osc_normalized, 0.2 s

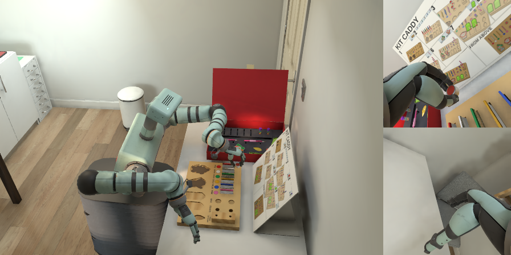R 400 -473 189, 0 0 -100, 64 -77 0, 81, tips 13 -10 103, 18 89 104, 3 90 105. L 561 -21 121, 13 3 -99, -98 -13 -14, 18, tips 13 -24 104, 18 -56 105, 4 -54 105. Base. Camera 562 -1288 1266, -13 80 -59, 99 14 -4

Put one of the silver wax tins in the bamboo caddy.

[0.000, 0.000, 0.000, 0.000, 0.000, 0.000, -1.00, 0.000, 0.000, 0.000, 0.000, 0.000, 0.000, 0.000, 0.000, 0.000, -0.132, -0.254, -0.065, -0.001, 0.006, -0.122, 0.93, -0.009, 0.005, 0.002, 0.001, 0.009, -0.003, 0.000, 0.000, 0.000, 0.000, 0.000, 0.000]
